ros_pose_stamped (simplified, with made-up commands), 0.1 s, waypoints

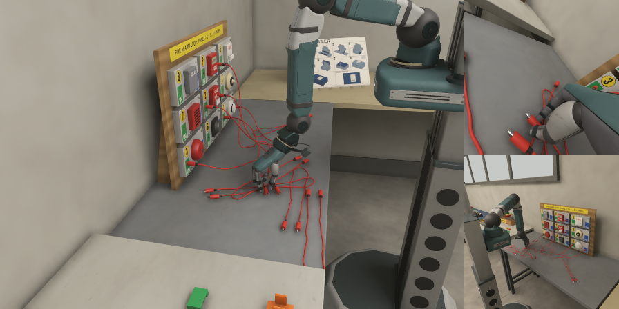R 440 277 817, -2 -1 -100, 83 56 -2, 2, tips 15 35 125, 16 61 127, 7 43 75. Base. Camera 155 1236 1442, 34 -83 -45, -93 -36 -4
pose: {position: {x: 0.4398, y: 0.2766, z: 0.8166}, orientation: {x: -0.468, y: -0.883, z: 0.008, w: 0.005}}
gripper: {position: 0.0020}
thumb: {thumb_x: 0.0155, thumb_y: 0.0354, thumb_z: 0.1251}
index: {index_x: 0.0156, index_y: 0.0613, index_z: 0.1273}
middle: {middle_x: 0.0065, middle_y: 0.0434, middle_z: 0.0745}
base: {forward: 0.0000, left: 0.0000, turn_left: 0.000}

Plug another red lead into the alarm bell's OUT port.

pose: {position: {x: 0.4381, y: 0.2752, z: 0.8142}, orientation: {x: -0.469, y: -0.883, z: 0.013, w: 0.006}}
gripper: {position: 0.0000}
thumb: {thumb_x: 0.0155, thumb_y: 0.0384, thumb_z: 0.1240}
index: {index_x: 0.0166, index_y: 0.0558, index_z: 0.1249}
middle: {middle_x: 0.0065, middle_y: 0.0434, middle_z: 0.0715}
base: {forward: 0.0004, left: 0.0000, turn_left: -0.001}
